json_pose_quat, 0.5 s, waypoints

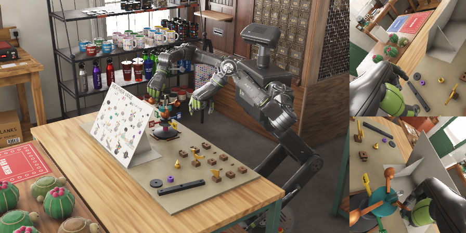R 553 -115 198, 12 -4 -99, 60 80 4, 0, tips 16 36 124, 17 55 126, 6 44 66, -10 42 59, -22 41 54. L 483 322 314, -1 -1 -100, -99 17 0, 39, tips 15 -9 124, 15 -84 126, 6 -44 74, -10 -40 66, -21 -39 60. Base. Camera 1053 1734 1008, -28 -86 -42, -95 31 0
{"right": {"position": [0.553, -0.115, 0.198], "rotation": [0.062, 0.315, 0.947, -0.001], "gripper": 0.000, "thumb": [0.016, 0.036, 0.124], "index": [0.017, 0.055, 0.126], "middle": [0.006, 0.044, 0.066], "ring": [-0.010, 0.042, 0.059], "little": [-0.022, 0.041, 0.054]}, "left": {"position": [0.483, 0.322, 0.314], "rotation": [0.005, 0.644, -0.765, 0.001], "gripper": 0.039, "thumb": [0.015, -0.009, 0.124], "index": [0.015, -0.084, 0.126], "middle": [0.006, -0.044, 0.074], "ring": [-0.010, -0.040, 0.066], "little": [-0.021, -0.039, 0.060]}, "base": [0.000, 0.000, 0.000]}

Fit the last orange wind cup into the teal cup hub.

{"right": {"position": [0.554, -0.115, 0.193], "thumb": [0.017, 0.041, 0.122], "index": [0.017, 0.049, 0.124], "middle": [0.006, 0.044, 0.067], "ring": [-0.011, 0.042, 0.058], "little": [-0.021, 0.041, 0.053]}, "left": {"thumb": [0.016, -0.009, 0.125]}}
